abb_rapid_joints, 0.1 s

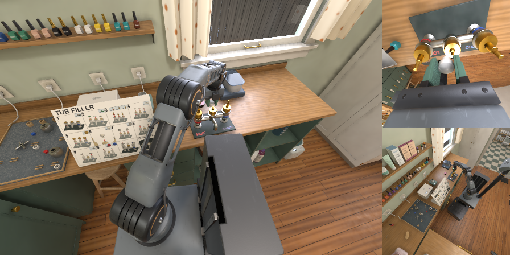R joints 120 46 67 0 66 -39, -224 -500 185, 0 -1 -100, -99 -16 0, 31. Torso joints 579. Base. Head -95 52. Camera -67 91 739, -5 -61 -79, -100 9 0
MoveAbsJ [119.7,46.1,67.3,0.4,66.3,-39.1], vmax, fine, tool0;
g_MoveTo 31.0;
Set_torso [578.6];
Set_base [0.0,0.0,0.0];
Set_head [-94.9,51.9];

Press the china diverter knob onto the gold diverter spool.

MoveAbsJ [119.9,46.5,66.9,0.4,66.2,-38.8], vmax, fine, tool0;
g_MoveTo 0.5;
Set_base [-0.2,0.0,0.0];
Set_head [-94.8,52.0];
